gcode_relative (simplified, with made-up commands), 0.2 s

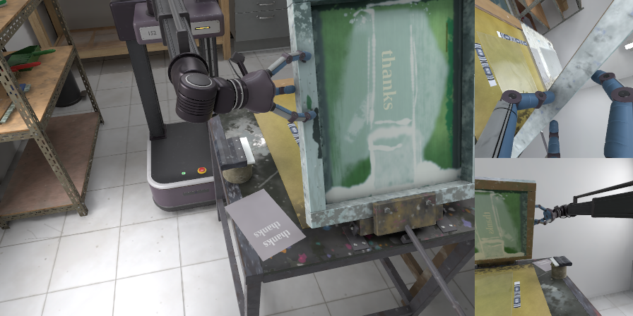R 831 265 313, -33 91 -24, 75 41 52, 83, tips 0 -7 136, 61 37 146, -60 35 146. Camera 1415 21 678, -72 13 -68, 20 98 -2

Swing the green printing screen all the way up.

G91 G1 X6.1 Y-1.5 Z3.1 A0.5 B1.2 C-0.7 S69.6
